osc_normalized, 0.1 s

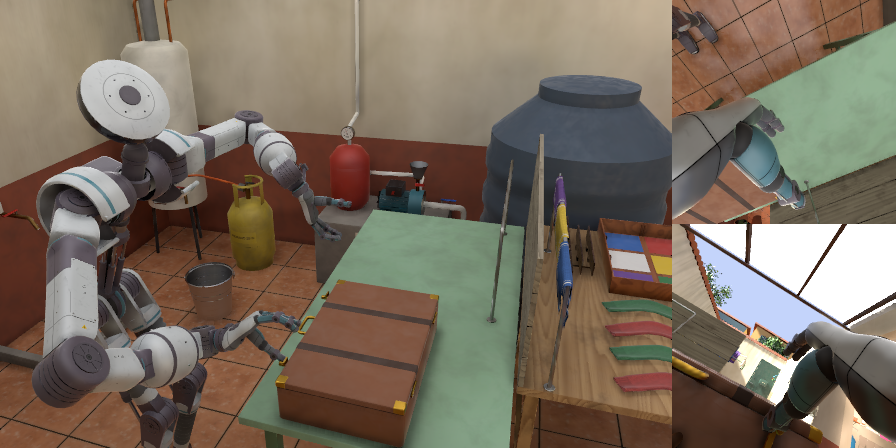R 612 -162 176, 94 3 -34, 34 2 94, 110, tips 22 -8 153, 30 123 154, 6 123 154. L 587 412 273, 95 13 -28, 28 4 96, 110, tips 21 8 153, 30 -123 155, 6 -123 155. Base. Camera 1132 -1256 1114, -29 85 -44, 95 31 -2

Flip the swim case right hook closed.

[-0.016, 0.008, 0.004, 0.000, 0.000, 0.000, -0.85, 0.000, 0.000, 0.000, 0.000, 0.000, 0.000, 0.000, 0.000, 0.000, 0.000, 0.000, 0.000, 0.000, 0.000, 0.000, -0.85, 0.000, 0.000, 0.000, 0.000, 0.000, 0.000, 0.000, 0.000, 0.000, 0.000, 0.000, 0.000]
